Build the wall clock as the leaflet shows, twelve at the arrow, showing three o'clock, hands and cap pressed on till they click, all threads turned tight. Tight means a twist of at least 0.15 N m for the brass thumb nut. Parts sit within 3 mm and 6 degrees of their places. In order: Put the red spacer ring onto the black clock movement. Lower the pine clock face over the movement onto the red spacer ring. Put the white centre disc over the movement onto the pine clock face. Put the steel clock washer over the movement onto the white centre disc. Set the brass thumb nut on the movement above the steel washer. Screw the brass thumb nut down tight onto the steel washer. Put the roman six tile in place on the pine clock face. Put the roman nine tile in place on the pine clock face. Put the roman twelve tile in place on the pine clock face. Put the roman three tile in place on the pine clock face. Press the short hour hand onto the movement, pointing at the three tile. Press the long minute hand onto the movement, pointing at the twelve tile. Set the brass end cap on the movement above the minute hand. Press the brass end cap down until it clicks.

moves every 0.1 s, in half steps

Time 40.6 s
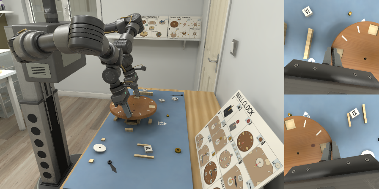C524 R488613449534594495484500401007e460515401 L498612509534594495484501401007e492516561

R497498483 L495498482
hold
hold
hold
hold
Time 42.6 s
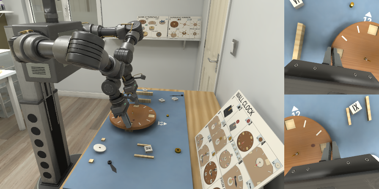C524 R488625446534594495484500401007e459526399 L497625506534594494484500401007e492526558

R499520501 L500520500
R499514501 L499516501
R499508501 L499508501
R500504500 L500502500
L500500500
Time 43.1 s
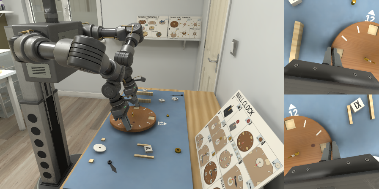C524 R488628446534594495484500401007e460529399 L497628506534594494484500401007e492529557

hold
hold
R500502500500500500512 L500502500500500500512
hold
hold
hold
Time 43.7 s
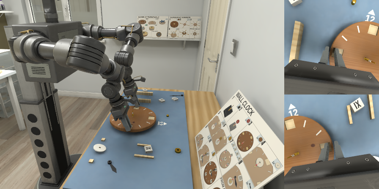C524 R487628446534594494484500401019e460529399 L497628506534594494484500401018e492529557

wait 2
R500488500 L500486500
R496474496499500501540e499472501 L502470507
R477468481497496506540e485466484 L508460532
R455472463496490510540e473470470 L512462563501502501500
R433484443492484514536e457480449 L517468590e512462590
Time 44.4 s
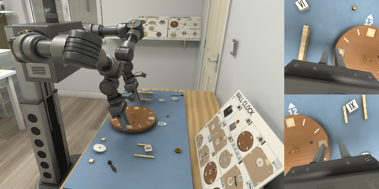C524 R483623443531595494487498401048e457524396 L498622512534594494484500401019e493524564

R421494432489482517500e451486444 L521472604500502503500e508466609
R417502425488482519500e448494444 L522476611500502503500
R418502427488482519500e446496444 L524478612501504501500
R427500435491484516500e450496457 L522478611
R436500443491486513500 L522478611500502500500
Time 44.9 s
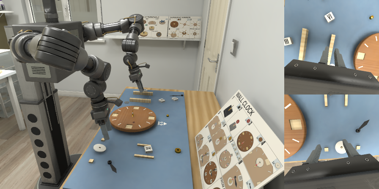C524 R464623426518598490503489401070e444522382 L504615538532594494481500402019e493517592

R452502458493490510500 L519480603499502501500
R469500474496492507500 L517482590
R485500486 L515486566501502501500
R496500496499500501500 L509492541
L505496518
